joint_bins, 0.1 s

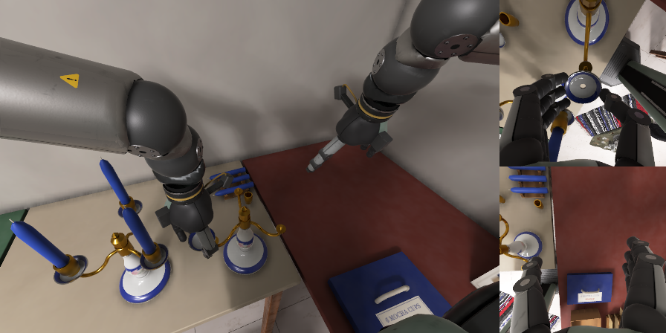R joints 168 62 -139 133 -83 19 -125, 432 -359 310, 33 -10 -94, 6 -99 13, 126, tips 0 -75 145, 23 74 147, 0 74 147, -23 74 147. L joints 135 8 -114 118 -55 31 -139, 394 -11 211, 1 1 -100, -94 -34 -2, 51, tips 0 35 145, 23 -31 147, 0 -33 147, -23 -27 146. Torso joints 685. Base. Camera 133 -30 620, 71 -25 -66, -34 -94 0

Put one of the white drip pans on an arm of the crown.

128 128 128 128 128 128 128 255 128 128 128 128 128 128 128 128 128 128 128 128 128 128 128 129 128 127 128 73 128 128 128 128 128 128 128 128 128 128 128 128 128 128 128 128
